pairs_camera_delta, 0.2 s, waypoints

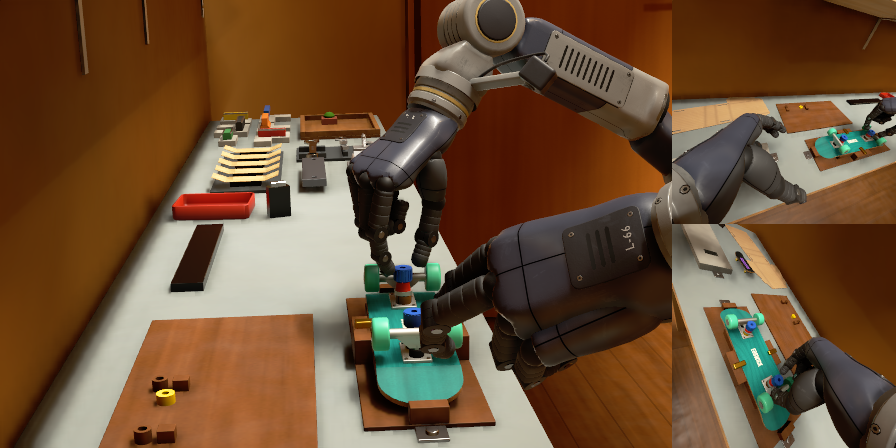R 63 32 905, 3 97 25, -80 18 -57, 13, tips 15 27 124, 15 67 125, 6 43 72, -10 41 62, -22 41 55. L 118 61 579, 0 50 87, 100 -4 2, 91, tips 15 6 124, 24 -100 125, 6 -101 125, -10 -40 66, -21 -39 59. Base. Camera 331, -3 -97 -26

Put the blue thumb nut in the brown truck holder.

R: position x=+0 y=+0 z=-1 rotation rx=+1.2 ry=+26.2 rz=+6.5 grip=-1 thumb thumb_x=+0 thumb_y=+0 thumb_z=+0 index index_x=-1 index_y=-1 index_z=+0 middle middle_x=+0 middle_y=+0 middle_z=+1 ring ring_x=+0 ring_y=+0 ring_z=+2 little little_x=+1 little_y=+0 little_z=+2 | L: grip=+1 thumb thumb_x=+0 thumb_y=+1 thumb_z=+0 middle middle_x=+0 middle_y=-1 middle_z=+0 ring ring_x=+0 ring_y=+0 ring_z=+0 little little_x=+0 little_y=+0 little_z=+0 | base forward=+0 left=+1 turn_left=+0.0
